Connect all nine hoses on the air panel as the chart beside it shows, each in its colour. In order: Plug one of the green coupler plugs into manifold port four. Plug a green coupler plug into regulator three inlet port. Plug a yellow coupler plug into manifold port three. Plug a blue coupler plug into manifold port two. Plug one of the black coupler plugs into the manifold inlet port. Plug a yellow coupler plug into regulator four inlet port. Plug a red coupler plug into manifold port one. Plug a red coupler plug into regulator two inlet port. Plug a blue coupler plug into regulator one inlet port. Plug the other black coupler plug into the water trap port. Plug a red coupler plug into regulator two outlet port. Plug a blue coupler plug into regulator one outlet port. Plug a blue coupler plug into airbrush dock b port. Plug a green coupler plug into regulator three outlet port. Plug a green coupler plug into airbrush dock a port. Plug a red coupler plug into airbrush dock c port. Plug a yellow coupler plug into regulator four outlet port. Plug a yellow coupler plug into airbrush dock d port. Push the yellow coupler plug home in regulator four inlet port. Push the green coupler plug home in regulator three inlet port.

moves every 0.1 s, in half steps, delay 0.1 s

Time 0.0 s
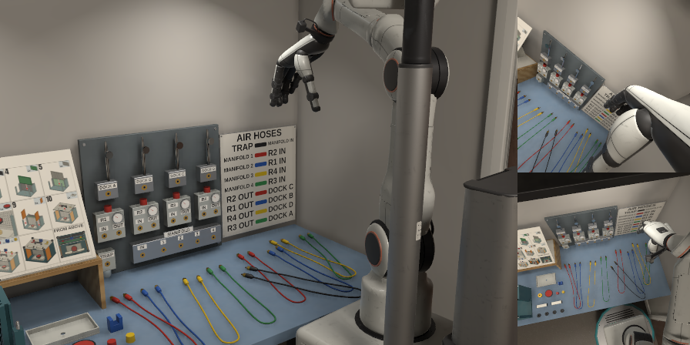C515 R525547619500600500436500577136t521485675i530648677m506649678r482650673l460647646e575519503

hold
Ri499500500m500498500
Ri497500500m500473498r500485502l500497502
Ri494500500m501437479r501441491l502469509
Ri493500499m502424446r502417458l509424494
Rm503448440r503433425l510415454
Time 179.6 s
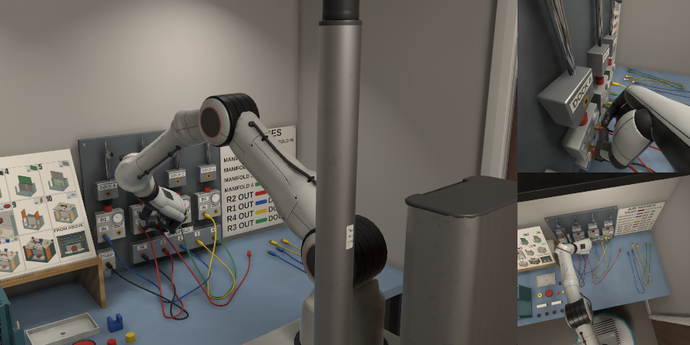C515 R422642626465586537583511554000t523552654i526579657m509564589r485562579l469559572e486541514

Rt500498500l500500501
Ri500502500l501500500
Rt500497500i500502500l501500500
Rt500494500i499507499m500499502r500499502l501499501
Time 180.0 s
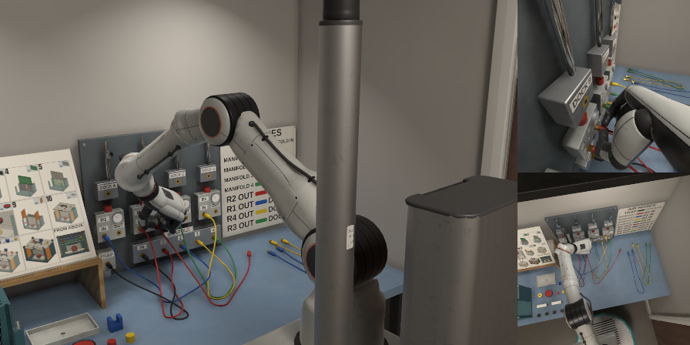C515 R422642626465586537583511554001t523551654i526581658m509564589r485562579l468559572e486541514

Rt501493500i499509499m500499508r500500505l500500504
Rt501496500i499506499m500497510r500499506l500499505
Rm500499510r501495506l501499504
Rm500500503r501496506l502497507
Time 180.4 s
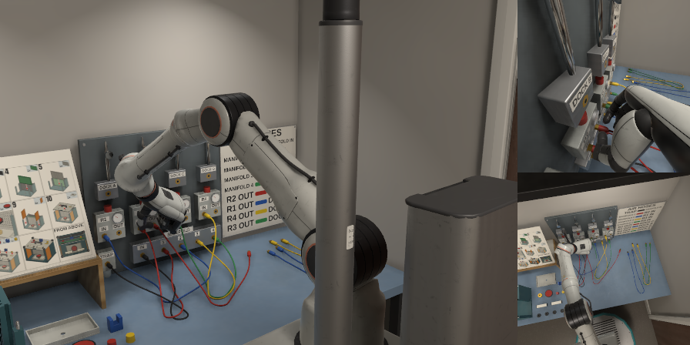C515 R422642626465586537583511554010t524544654i525589657m509562597r485561584l468559576e486541514

Rm500500503r500500505
R503496497m500500503r500501505l501498504
R511494490r500500503l500500502
R517488481m500501503r500499502
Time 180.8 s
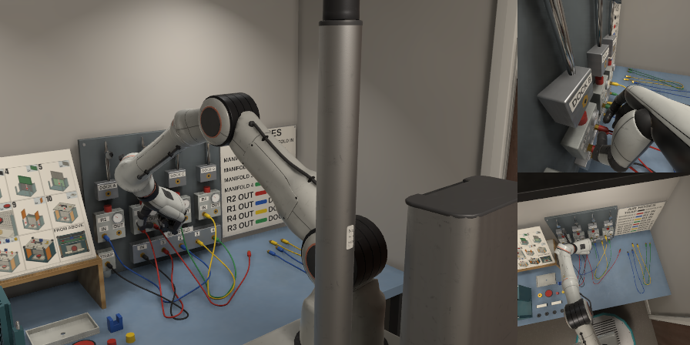C515 R422642625465586537583511554010t524544654i525590657m509561603r486558592l470555583e487540513

R529482474
R542480471
R560482479
R578484493
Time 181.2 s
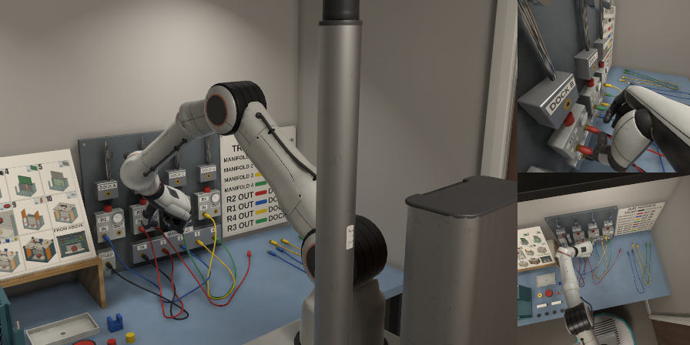C515 R430639620464586537583511555010t524544654i525590657m509562605r486557593l469556584e493531509

R593494513
R603504529
R607510540
R606510541501502498500
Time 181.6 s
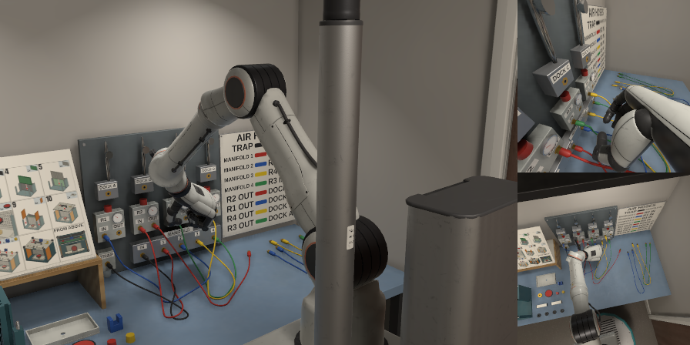C515 R447638622464586537583511555010t524544654i525590657m509562605r486557593l469556584e501526509

R606512541503504497500
R604514542508506497500
R602516542511510496500
R602520542513512495500
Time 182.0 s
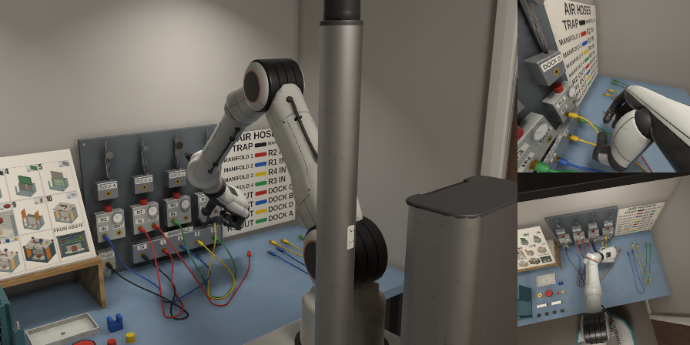C515 R474642633466585541584508553010t524544654i525590657m509562605r486557593l469556584e511525513

R599528543513510495500
R595536543513510495500
R590544543
R580554541505504498500
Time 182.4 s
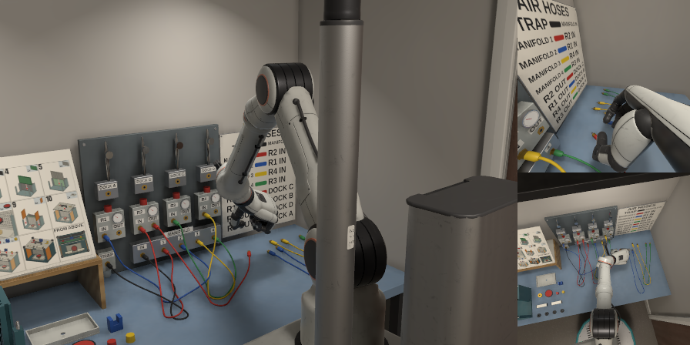C515 R496649642472582549588501548010t524544654i525590657m509562605r486557593l469556584e516529521

R566558534
R547560528
R523554517
R509550509
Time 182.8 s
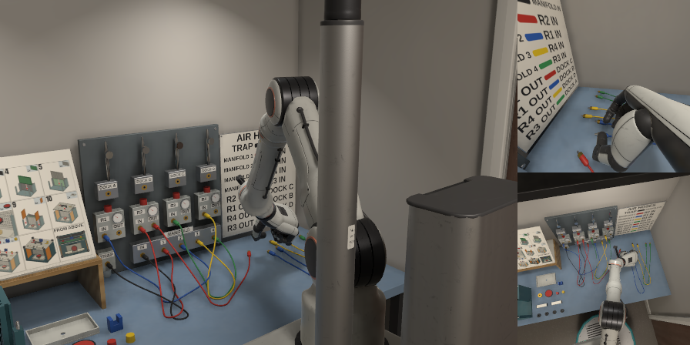C515 R509662649473582550588500547010t524544654i525590657m509562605r486557593l469556584e519537530

R501538503
R498526499
R496510498
R499502497
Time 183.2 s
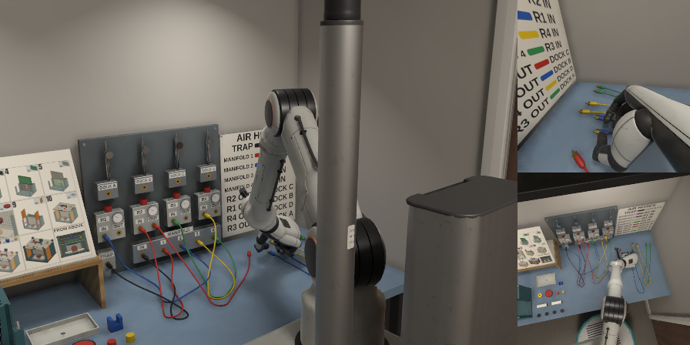C515 R509670650473582551588500547010t524544654i525590657m509562605r486557593l469556584e518541533

hold
hold
R504506500
R507514499500502500500
R505518498
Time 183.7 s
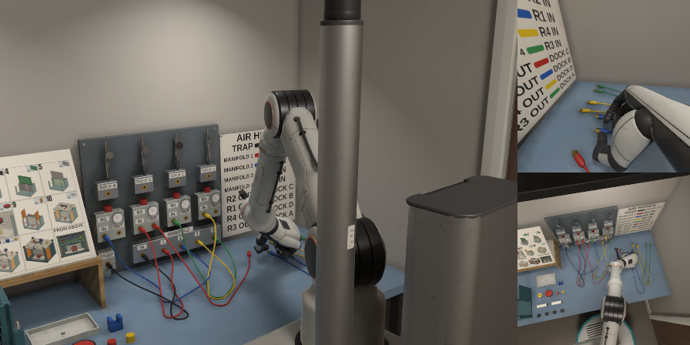C515 R510671650473582551589500546010t524544654i525590657m509562605r486557593l469556584e518543534

R501516498
R502518496
R501516498
R501508498
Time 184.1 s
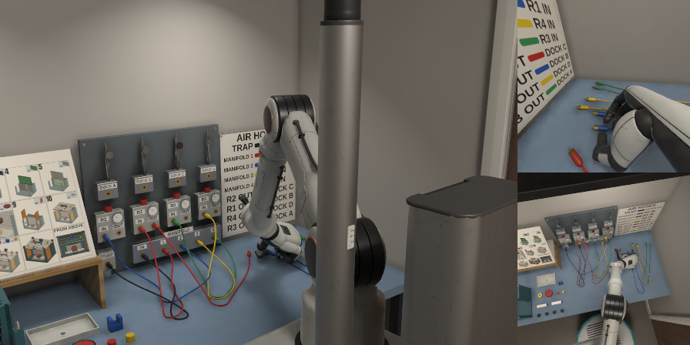C515 R510675650474582551589500546010t524544654i525590657m509562605r486557593l470556584e517545535

Rl501500501
hold
Ri500499500
hold
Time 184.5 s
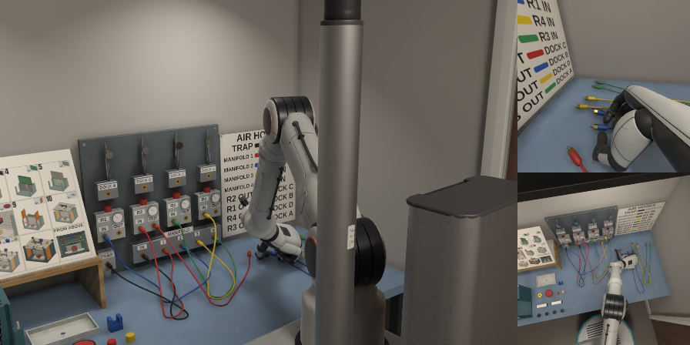C515 R510675650474582551589499546010t524544654i525590657m509562605r486557593l470555584e517545536

Rt500502500i500497500
Rt500505500i500495500
Ri501495500
Ri501495500
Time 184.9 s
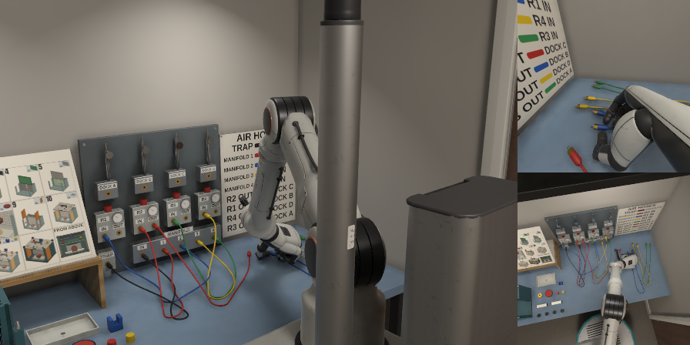C515 R510675650474582551589499546007t524546654i525587657m509562605r486557593l470555584e517545536

Rt500502500i501495500
Rt500502500i500495500
Rt500503500i500495500
Rt500504500i500498500
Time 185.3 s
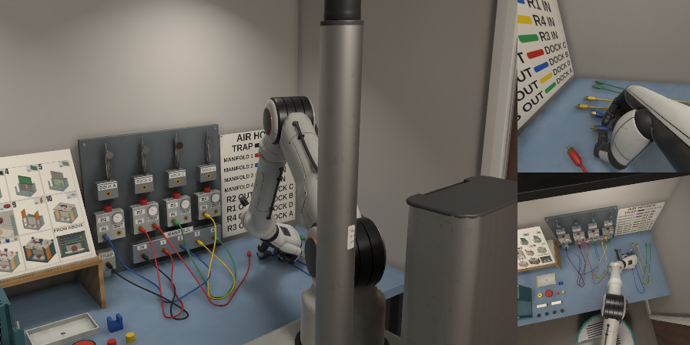C515 R510675650474582551589499546000t524550654i526581657m509562605r486557593l470555584e517545536

Rt500502499i500497498
Rt501506497i502492496m500500496r500501497l500501497
R501502498t501511495i502488494r500500496l500500496
Rt501512495i502488494m500500495r500500496l501500496
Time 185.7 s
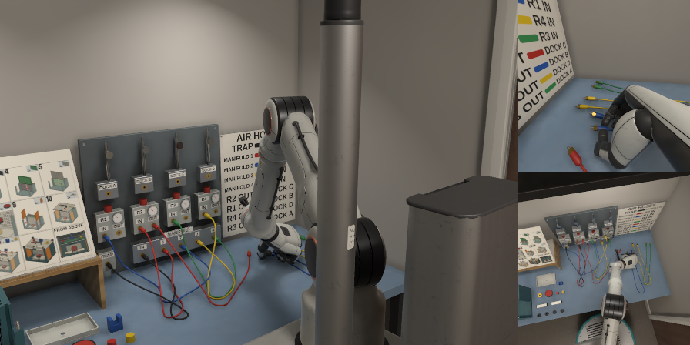C515 R510675650474582551589499546000t525551654i526579656m509562603r486557592l470556583e517545536

Ri502489494m500500495r500500496l501501496
Rt501512494r500500496
Ri502488494m500500496r500501496l500501497
Rm500500496r499501496l500501497
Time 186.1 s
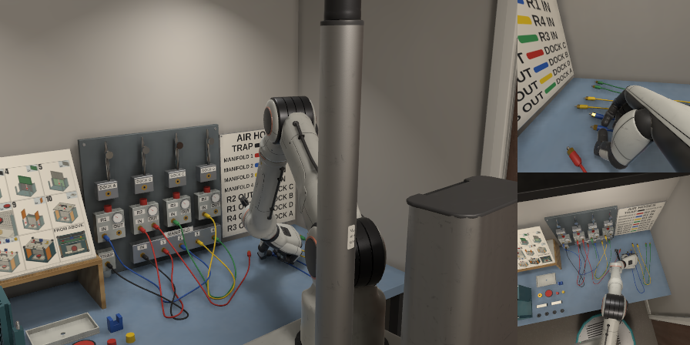C515 R510675650474582551589500546000t525552655i526578656m509562597r486557587l470557578e517545536

hold
Rm500500496r499501496l500501497
R501496498
R499490497m500501496r500501497l500501497
